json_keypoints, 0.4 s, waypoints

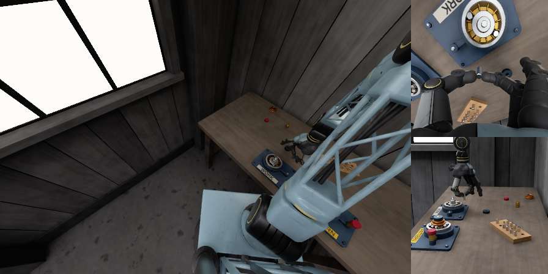R 437 -277 971, 0 -1 -100, 99 14 0, 7, tips 0 -17 157, 30 95 176, 0 13 159, -30 95 176. Base. Camera 13 210 1689, 58 5 -81, 9 -100 0
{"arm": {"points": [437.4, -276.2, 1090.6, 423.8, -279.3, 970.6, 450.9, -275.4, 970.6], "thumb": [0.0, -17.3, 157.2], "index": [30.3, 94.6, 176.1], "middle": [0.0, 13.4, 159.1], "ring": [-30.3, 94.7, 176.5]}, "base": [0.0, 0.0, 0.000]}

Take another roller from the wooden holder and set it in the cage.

{"arm": {"points": [435.8, -217.2, 1073.6, 425.9, -218.5, 953.6, 445.8, -216.2, 953.6], "thumb": [0.0, -11.9, 154.4], "index": [30.3, 95.0, 175.8], "middle": [0.0, 4.6, 154.4], "ring": [-30.3, 94.6, 176.6]}}
